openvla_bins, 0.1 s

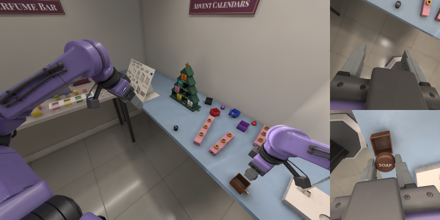R 346 248 473, 0 78 63, 86 -32 40, 39. L -129 -31 470, 28 46 84, 80 37 -47, 72. Base. Camera 1468, 0 -78 -62

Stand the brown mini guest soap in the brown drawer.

127 132 131 128 128 128 96 128 128 128 128 128 128 196 128 128 128
